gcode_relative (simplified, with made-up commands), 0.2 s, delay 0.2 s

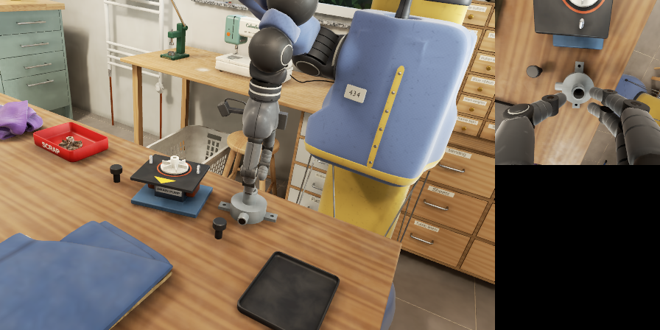R 667 -78 897, -4 -2 -100, -93 -36 4, 38, tips 0 -31 177, 15 30 178, -15 29 179. Camera 1272 257 1285, -77 -45 -46, -55 83 11

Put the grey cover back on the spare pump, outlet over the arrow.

G91 G1 X0.4 Y-1.8 Z-14.3
